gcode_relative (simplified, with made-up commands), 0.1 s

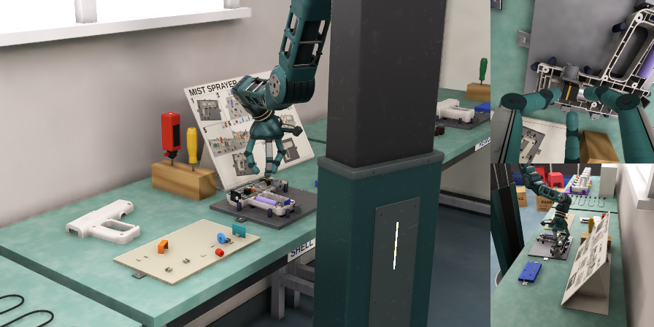R 460 -112 81, -5 4 -100, -10 99 5, 37, tips 0 -27 152, 23 13 152, -23 13 153. Base. Camera -1048 878 674, 81 -50 -30, -52 -85 0

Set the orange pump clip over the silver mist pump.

G91 G1 X-7.5 Y16.3 Z2.2 A0.0 B0.0 C2.0 S44.4
